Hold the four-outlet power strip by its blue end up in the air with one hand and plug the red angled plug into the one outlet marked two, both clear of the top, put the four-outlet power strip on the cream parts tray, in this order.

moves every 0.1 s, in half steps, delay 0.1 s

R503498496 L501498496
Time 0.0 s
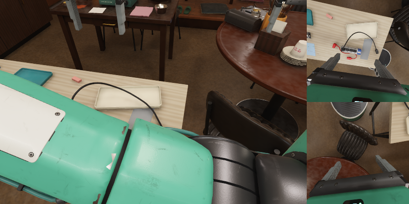C545 R604569384500600499402500522110e670552332 L465559367500600500598500479110e426527285

R503504496 L501502496
R500516498e496518501 L503516496e502514502
R500532498e496534501 L502532498e502530502
R502546498e498546502 L500544498e502542502
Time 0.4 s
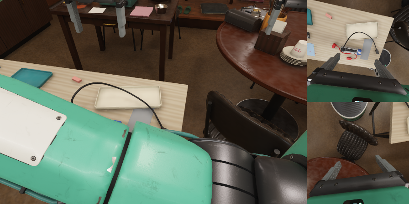C545 R604573384500600499402500522110e670556332 L465563367500600500598500479110e425531285

R502550498e500548500 L500548498e500546502
R503546496e498546502 L503546496e500544502
R501536496e498540502 L503538496e502538502
R501536496e496540501 L501536496e502536502
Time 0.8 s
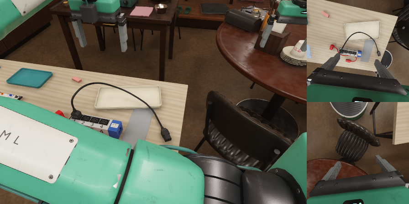C545 R604583384500600499402500522110e670566332 L465573367500600500598500479110e425541286

R501536496e496540501 L501534496e502534502
R502526498e496532501 L500524498e504526501
R502510498e496516501 Le506512501
L503500496
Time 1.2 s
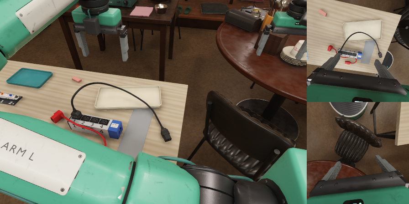C545 R604589384500600499402500522110e670572332 L465579367500600500598500479110e426547285

hold
hold
hold
R483502492497506505500e493494503 L500506492498490500500e501490494
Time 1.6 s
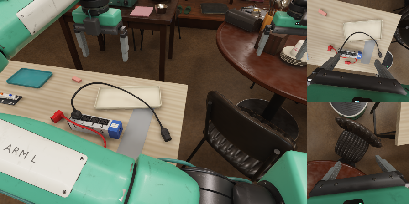C545 R604589384500600499402500522110e670572332 L465579367500600500598500479110e426547285

R462506486491514513493e489488502 L499516485496476497491e501486486
R431510480483524521500e481480504 L499526477495462497500e501484476
R407514475478534528488e474482505 L498536471493448494490e500486471
R393514474475540532500e467506510 L496542469493440494500e494500470
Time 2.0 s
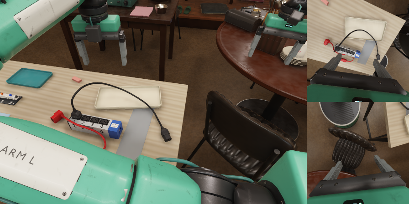C545 R590591380485598489408490539098e666568333 L465585363503600496600497507094e425544280

R389516473472540535495e465536513 L495546466491438494493e491512474
R385516473472540537500 L497546467491438494500
R387514473472542535494 L497544467491438494493
R385512473472542535500 L497544467491438494500
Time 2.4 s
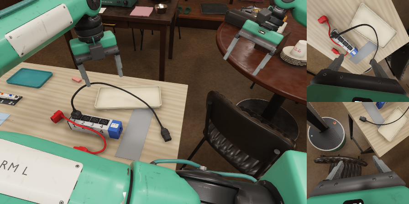C545 R565595375457588479429481567087e659578335 L463595356510599493586495551080e424546273

R387512475474542536495 L499544467491438494492
R388510477474542538500 L498544469491438494500
R388510477472542537495e474562499 L496546469491438494493
R388510479472542535500e470562496 L496548471491442494500
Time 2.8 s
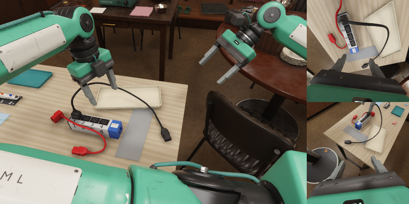C545 R541598371430569481458483589077e653591335 L462606350518598493552496585065e425541264

R387510481474540536495e465568493 L495550474491448494496
R391510482474540536500e463562492 L491558482495460495500
R401508484477538534500e463552492 L490566490496474497500
R425504487482530527500e469544492 L491556494
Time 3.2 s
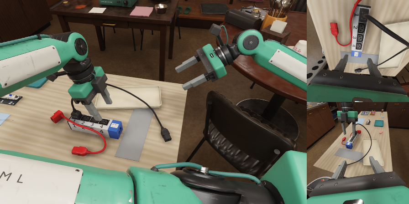C545 R517600367412547493489495599072e646603334 L460619346524597495524499597061e426539261

R451502490488520518500 L494540499
R479500494494510509500 L496520499
R495498495499504504497
R501496496500500500497
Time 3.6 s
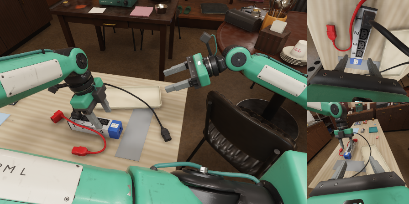C545 R511601366408539499499500600071e643607333 L459625346524597495523499597061e426540263

R500498498500500500500
R500498498
hold
hold
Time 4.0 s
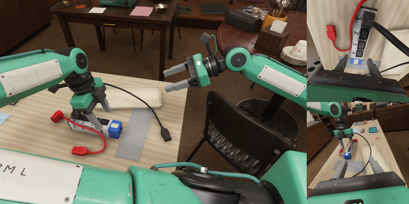C545 R510601366408539499499500600069e643607333 L459625346524597495523499597061e426540263

hold
hold
R503496496 L503496496
hold
L503496496
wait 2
L500504498502498500496
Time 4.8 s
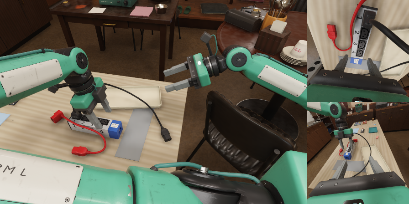C545 R511601366408539499499500600069e643607333 L459624346524597495523499597061e426540263

L498512498502498500492
L498520498
L498528498
L498530498502500500500
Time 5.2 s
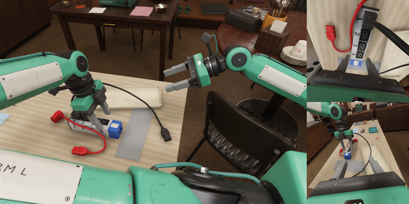C545 R511601366408539499499500600069e643607333 L459628346524597496523499597053e425541264

L500528498
L503520496
L502514498
hold
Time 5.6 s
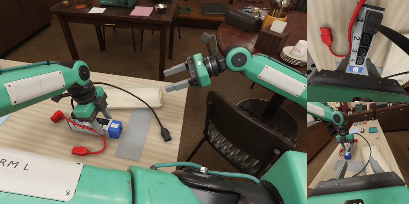C545 R511601366408539499499500600069e643607333 L459634345523597497523498597053e425542265

hold
L500498498500500500460
L502498498500500500460
L502498498500500500460
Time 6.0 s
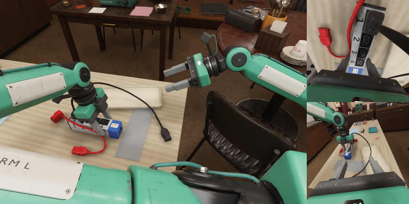C545 R511601366408539499499500600069e643607333 L459634346523597496523498597045e425542265

L500498498500500500490
L500498498500500500490
L500498498500500500490
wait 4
R498500498 L506494501
R495504497 L511492506498498500500
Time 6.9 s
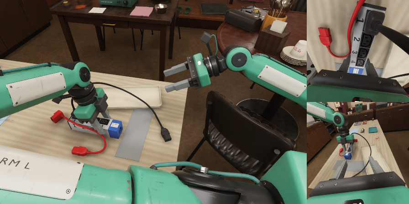C545 R510601366408539499499500600069e643607333 L459634346524597496522498597045e425543265

R489508496 L519488518498496502500
R484512497 L527484528498494502500
R480516496502500500500 L536472534499492504500
R476520495502500500497 L541460537501488506500
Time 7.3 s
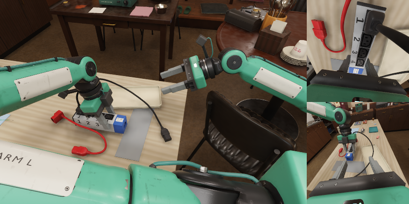C545 R507604366408539499499500600069e640608333 L464631352523597495518501598045e423547271

R473520494 L547448538502486509500
R475520495 L551438539502484509500e498526542
R478516496 L552430537502484511500e498528549
R482512496 L548430534502482511500e502524551
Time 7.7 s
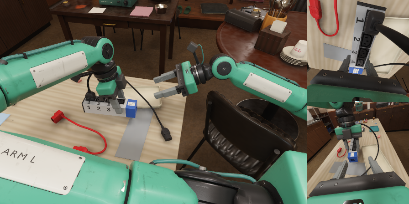C545 R501609365408539499498500600066e635610332 L475619361517599498506501600045e423552280

R488510498 L540442526502486509500
R493506496 L527458518503490507500
R497500495 L515474507
hold
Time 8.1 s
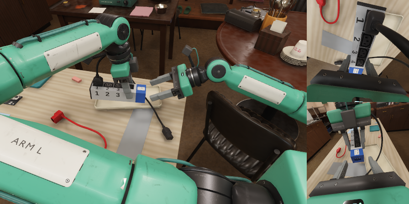C545 R499610365408539499499500600066e633611332 L481611365512599500498500600045e425550286

L500494498
R500498498
R498498498500500500497
R488500498
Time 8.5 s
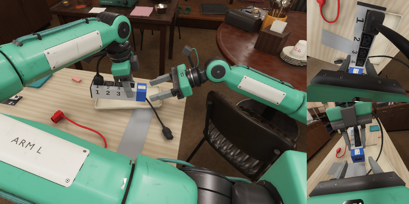C545 R498610365408539499499500600063e632611332 L481611366512599501498500600045e425550286

R476506497500500502500
R462512498
R454514497500500500497
R460512496
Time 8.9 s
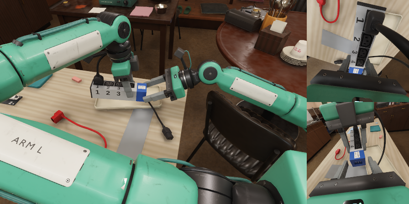C545 R491613365408539498498500600060e624611331 L481611366512599501499500600045e425550286

R474508497
R490502498
hold
hold
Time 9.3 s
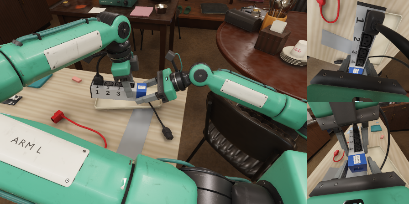C545 R487615365408539499499500600060e621612330 L481611366512599501499500600045e425550286

R501496496502500502460
R501496496502500500460
R502498498500500500460
R501498496500500500490
R503498496500500500490e498494502
